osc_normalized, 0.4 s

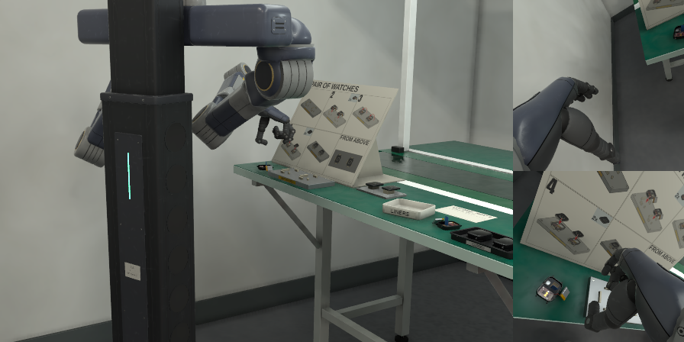R 508 100 83, 0 -1 -100, 78 -63 0, 30, tips 16 16 107, 16 78 108, 6 43 74, -10 40 66, -22 39 59. L 376 419 140, 0 0 -100, -100 0 0, 96, tips 15 12 123, 21 -106 124, 4 -106 125, -13 -107 122, -28 -104 102. Base. Camera -1082 -975 411, 79 57 -21, 58 -81 0

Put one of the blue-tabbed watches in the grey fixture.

[0.069, 0.280, -0.174, 0.008, 0.000, -0.153, 0.35, 0.000, 0.000, 0.000, 0.000, 0.000, 0.000, 0.000, 0.000, 0.000, 0.000, 0.000, 0.000, 0.000, 0.000, 0.000, 0.000, 0.000, 0.000, 0.000, 0.000, 0.000, -1.00, 0.000, 0.000, 0.000, 0.000, 0.000, 0.000, 0.000, 0.000, 0.000, 0.000, 0.000, 0.000, 0.000, 0.000, 0.000, 0.000, 0.000, 0.000]
